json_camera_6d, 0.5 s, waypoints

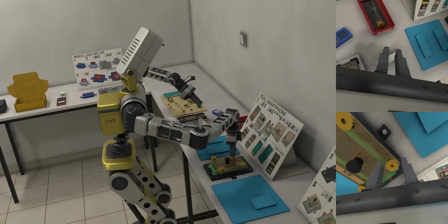R 329 203 1860, 10 90 42, 28 -43 86, 38. L 189 -52 2183, 73 69 3, -37 42 -82, 14. Base. Camera 1835, -10 -90 -42
{"right": {"position": [0.329, 0.203, 1.860], "rotation": [-0.953, -0.032, 0.300, 0.284, -0.430, 0.857], "gripper": 0.038}, "left": {"position": [0.189, -0.052, 2.183], "rotation": [0.577, -0.589, -0.565, -0.374, 0.425, -0.824], "gripper": 0.014}, "base": [0.000, 0.000, 0.000]}

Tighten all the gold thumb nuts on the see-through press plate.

{"right": {"position": [0.330, 0.209, 1.862], "rotation": [-0.967, 0.189, -0.172, -0.235, -0.389, 0.891], "gripper": 0.038}, "left": {"position": [0.189, -0.053, 2.183], "rotation": [0.577, -0.589, -0.565, -0.374, 0.425, -0.824], "gripper": 0.014}, "base": [0.000, 0.000, 0.000]}
